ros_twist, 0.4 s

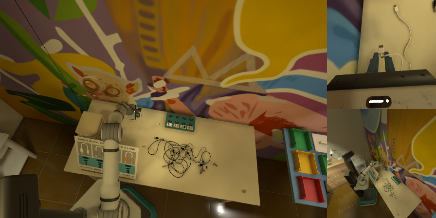R 643 361 833, 41 -18 -89, -73 -65 -20, 14. Base. Camera 173 -166 2194, 41 26 -87, 62 -78 6

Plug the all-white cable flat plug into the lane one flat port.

twist: {linear: {x: 0.131, y: -0.099, z: 0.081}, angular: {x: 0.54, y: 0.06, z: -1.08}}
gripper: {position: 0.000}
cmd_vel: {linear: {x: 0.000, y: 0.000}, angular: {z: 0.000}}
